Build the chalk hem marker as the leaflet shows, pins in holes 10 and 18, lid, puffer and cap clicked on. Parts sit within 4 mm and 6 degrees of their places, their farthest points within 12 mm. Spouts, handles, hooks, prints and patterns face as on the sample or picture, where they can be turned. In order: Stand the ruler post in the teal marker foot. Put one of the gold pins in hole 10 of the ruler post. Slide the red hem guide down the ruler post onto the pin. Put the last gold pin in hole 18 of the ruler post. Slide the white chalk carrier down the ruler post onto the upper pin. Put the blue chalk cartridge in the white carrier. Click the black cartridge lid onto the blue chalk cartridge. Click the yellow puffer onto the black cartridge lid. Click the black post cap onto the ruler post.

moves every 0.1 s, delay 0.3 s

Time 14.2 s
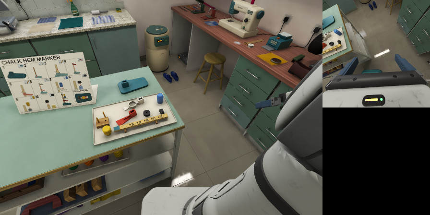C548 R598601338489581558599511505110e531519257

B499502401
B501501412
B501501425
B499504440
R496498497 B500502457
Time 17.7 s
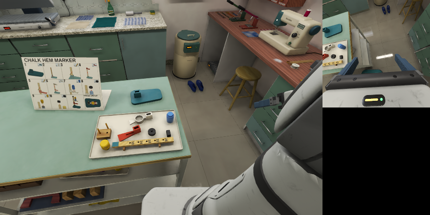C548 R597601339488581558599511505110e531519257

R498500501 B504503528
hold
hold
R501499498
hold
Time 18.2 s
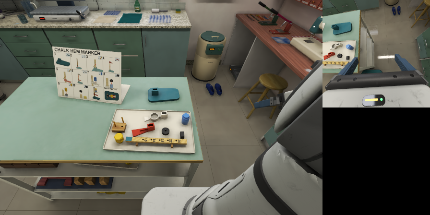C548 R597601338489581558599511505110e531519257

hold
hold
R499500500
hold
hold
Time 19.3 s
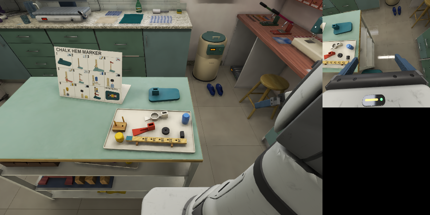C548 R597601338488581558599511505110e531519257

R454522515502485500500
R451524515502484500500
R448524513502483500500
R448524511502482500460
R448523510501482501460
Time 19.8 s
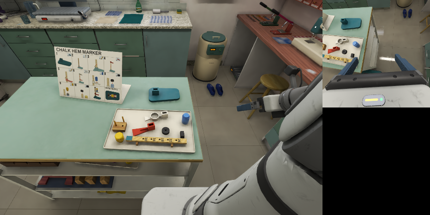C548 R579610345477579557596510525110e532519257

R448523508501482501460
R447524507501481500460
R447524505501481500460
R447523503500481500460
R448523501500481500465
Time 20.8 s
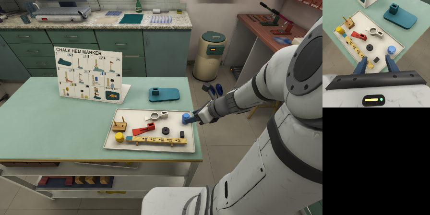C548 R524635351448579533560507579045e539520273

R450524493501480498500
R451524491502480498500
R453524490502481498500
R459521490502484498500
R466517491502486499500
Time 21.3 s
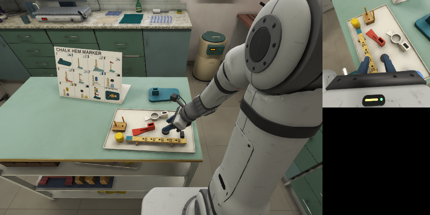C548 R498647348442580515530504595042e534523290

R477512494502490499500
R486507496501494499500
R493503498
hold
hold
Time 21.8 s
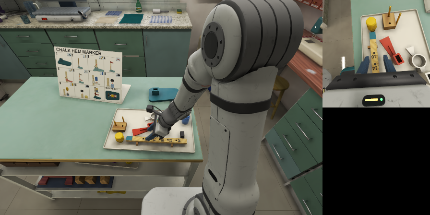C548 R480657344443582503506500600042e525527299

hold
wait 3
R498504499501500501500
R495508498
R493514498
R493516498
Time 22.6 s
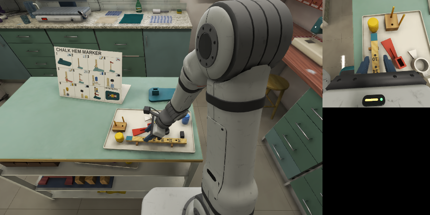C548 R479657343443582503505500600042e525527300

R494515499500501501500
R496511500
R498506500
hold
hold
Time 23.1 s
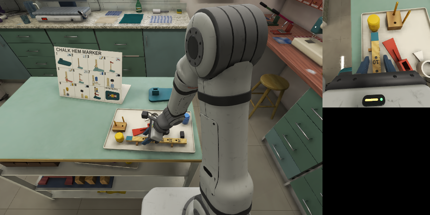C548 R476664343441581504506499600042e521531306

R500499500500500500460
R500500500500500500460
R500500500500500500460
R500500500500500500464
hold
hold
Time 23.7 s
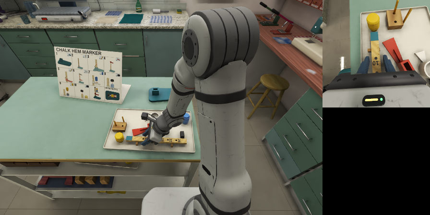C548 R476665343441581504506499600031e521531307

hold
hold
R500493500
R500484500
R500470501501498499500
R501461505504497498500
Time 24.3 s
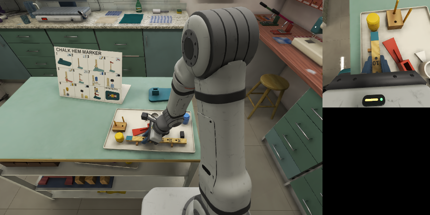C548 R476664343441581504506499600023e521531306

R502463512509494497500
R502473517513491496500
R502484520514489495500
R503491521514489495500
R503495521515489494500
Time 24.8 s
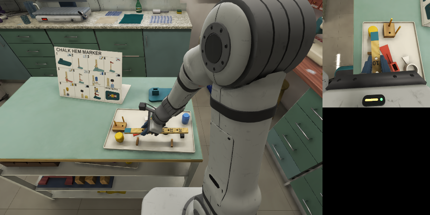C548 R476648347444583509497488599023e526524291

R503496521515489494500
R503497521514489494500
R504496521514489493500
R503496522514489492500
R503496521514489492500
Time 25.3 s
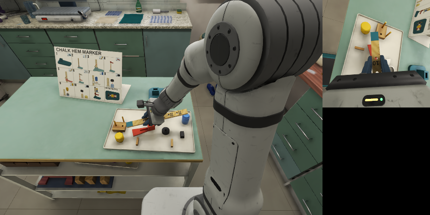C548 R478645358450584520475464590023e526524290

R503496521513489492500
R504496521513489492500
R503496521513489492500
R503495521513489491500
R503495522513489490500
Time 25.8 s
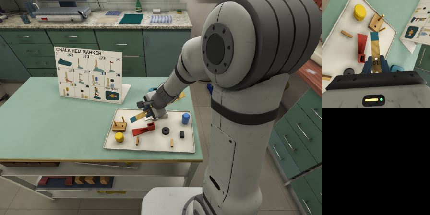C548 R479643369457585531452449572023e525524292

R503495522513489490500
R503496522512490490500
R503495522512490490500
R503494523512490489500
R504494525512490489500
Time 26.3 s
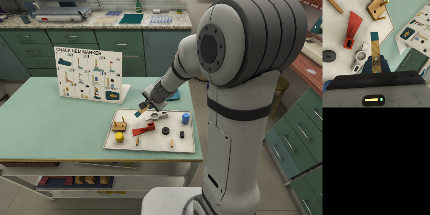C548 R481641380464583543431446548023e524525294

R505493530513492488500
R505492536514495488500
R506490543515498489500
R507489548515501489500
R507489545514500488500
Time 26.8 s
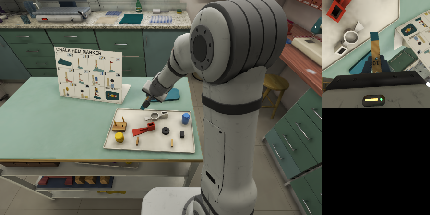C548 R483638395474578556415454524023e522527299

R505490537512498486500
R504491530511495485500
R504492527510493485500
R504493525509493485500
R504493522508493485500
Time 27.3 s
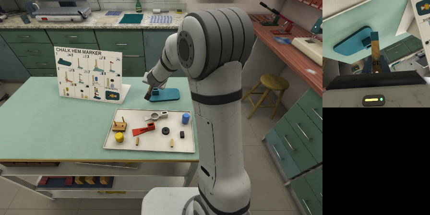C548 R486633416488568573405471512023e518532308

R503494518507494486500
R502495516506495488500
R501497511504497492500
R501498507502498495500
hold
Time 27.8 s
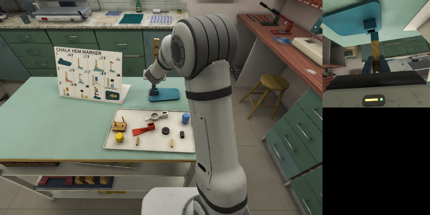C548 R488631427495559580400495498023e516536313

hold
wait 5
R500503499
R501506499
R501509499
R501509499
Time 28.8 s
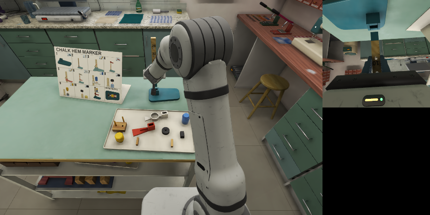C548 R488630429496558581400499496023e516537314

R500508499
R500506499
R500507500
R500507500
R500507500
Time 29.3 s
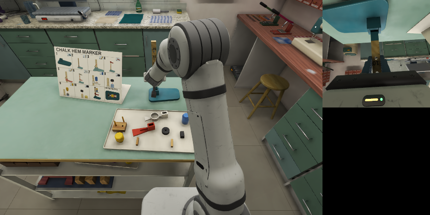C548 R489635428496558581400499496023e515538316

R500508499
hold
R500505500
hold
hold
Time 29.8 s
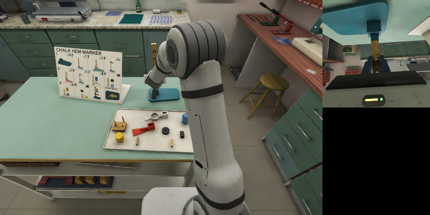C548 R489638429496557582400499496023e514539318

R500509500
R500515500
R500520500
R500523500498500501500
R500522500
R500520500
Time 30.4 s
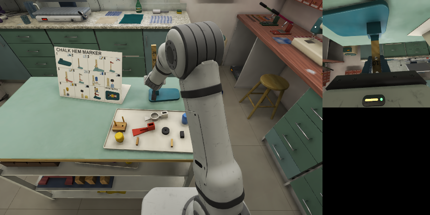C548 R489640429497557582400499496023e514541320

R500517500
R500515500
R500514500
R500511500
R500508500
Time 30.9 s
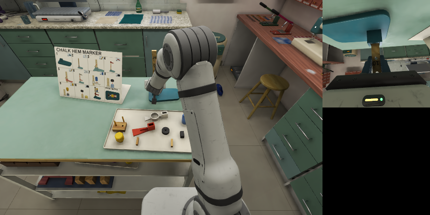C548 R489646429496557582400499496023e513544323

R500506500497499500515
hold
hold
hold
hold
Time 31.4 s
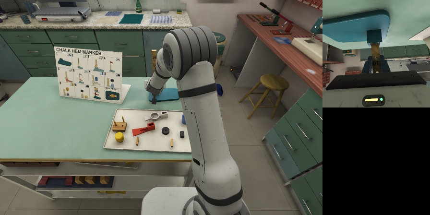C548 R489647428496558581400499496028e513544323

hold
hold
R501496494
R501493486
R500488477
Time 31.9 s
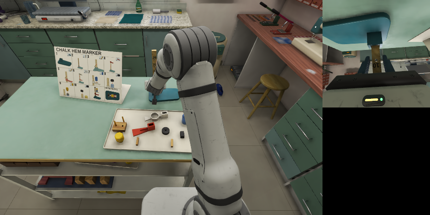C548 R489647428496559581400499496038e513544322

R499486470500499500500
R493487465500496500500
R485492462500492500500
R476497460500488499500
R469501460500484499494
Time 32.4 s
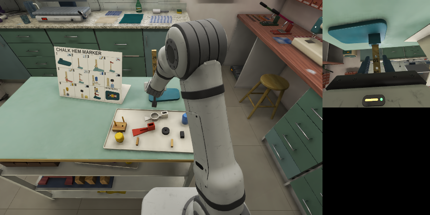C548 R488642416494559581400499493038e514536313

R465504460500482500500
R463506461499481501500
R463507461499481500500
R463506462500481500500
R462506461500481500500
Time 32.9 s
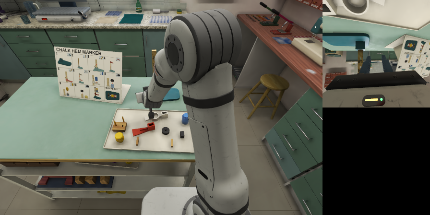C548 R472642395472559576406499466032e513531304

R463507461499481500500
R463506461499481500500
R464506462500481500500
R468506466500483500500
R474505472500486500500
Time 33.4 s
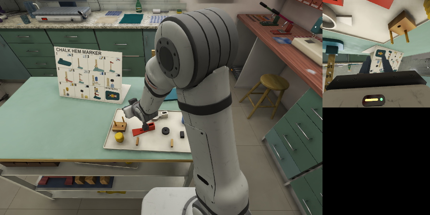C548 R453645375449559563422500437032e510530299

R483503481499491501500
R490502488500494501500
R495501494500497500500
hold
hold
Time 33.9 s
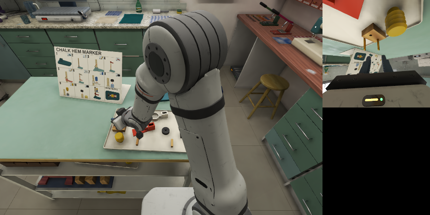C548 R442648362437559551437500422032e506531298

hold
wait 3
R497506502500500500493
R494512504
R492517505
R493517505
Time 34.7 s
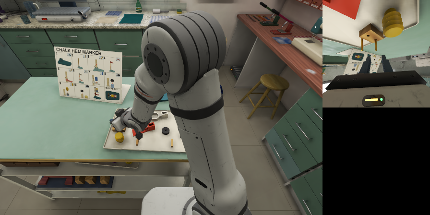C548 R441648362437559550438500422032e505531299

R494515504
R495511504
hold
R500502500
hold
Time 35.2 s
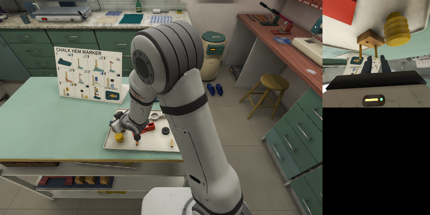C548 R437656364437559550438500422025e499537305

R500500500500500500475
hold
hold
hold
hold
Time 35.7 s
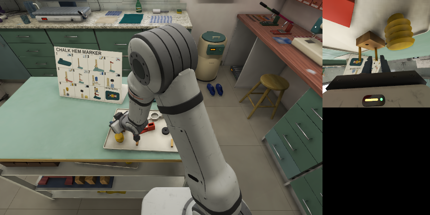C548 R437657365437559550438500422014e499537305

hold
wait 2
R500493500
R500483500500499500500
R502469501501498499500
R505459504503497498500
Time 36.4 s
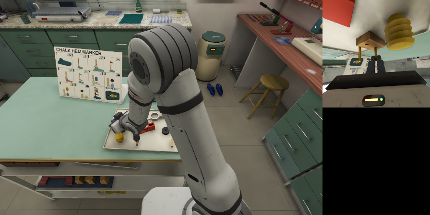C548 R437656365437559550438500422006e499537305

R510463508507494495500
R515475512511491492500
R517487515513490490500
R518494516513490490500
R517496515513490490500
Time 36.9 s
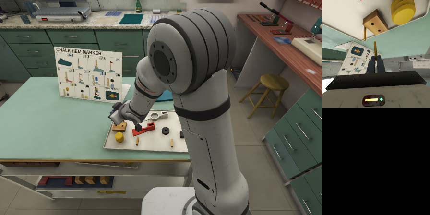C548 R441640368436559550446512417006e510529296

R517497515513490490500
R517498515513490490500
R518498514513490490500
R517498514513490490500
R517498515513490490500
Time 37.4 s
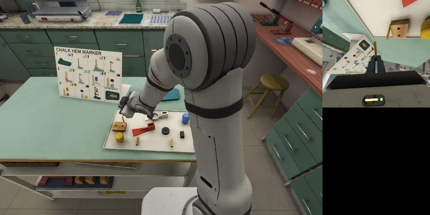C548 R450637376438559552466540415006e515528297

R517499515513490490500
R517499515513489491500
R517500515513489491500
R517502515513490490500
R517503515513490490500
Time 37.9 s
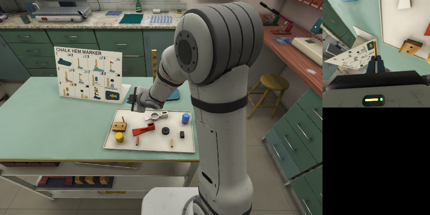C548 R459637383438557554491563423006e518529300

R517503514513490490500
R518504514513490490500
R518505514513490490500
R517506515513490490500
R517506515513490490500
